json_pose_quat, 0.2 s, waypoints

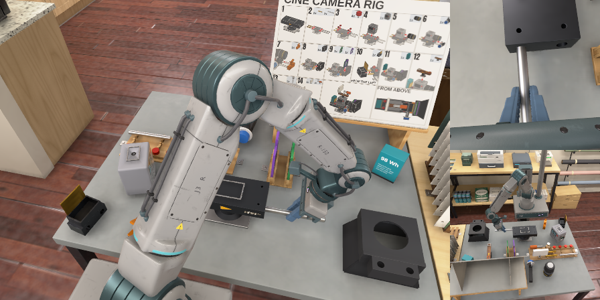R 392 -238 77, 0 44 -90, 100 0 0, 14. Base. Camera -112 -196 795, 68 18 -71, 23 -97 -2
{"arm": {"position": [0.392, -0.238, 0.077], "rotation": [0.159, -0.690, -0.688, -0.159], "gripper": 0.014}, "base": [0.000, 0.000, 0.000]}

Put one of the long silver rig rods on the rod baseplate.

{"arm": {"position": [0.392, -0.232, 0.077], "gripper": 0.000}}
